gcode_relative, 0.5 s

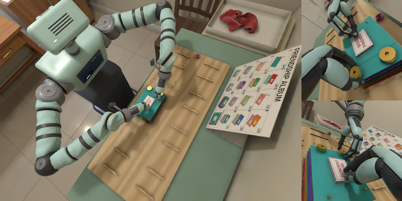R 511 -24 866, 0 48 -88, 62 69 38, 0, tips 12 36 103, 19 42 105, 3 41 104. L 545 78 861, 0 1 -100, -23 97 1, 28, tips 14 -19 104, 18 -60 105, 4 -60 105. Base. Camera 739 -164 1551, -29 24 -93, 84 53 -13

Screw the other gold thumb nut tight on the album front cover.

T2 G91 G1 X1.0 Y-1.0 Z-0.3 A0.2 B0.1 C54.6 S31.2
T2 M100 (thumb) -1.1 1.0 0.0
T2 M100 (middle) 0.0 -1.5 0.0
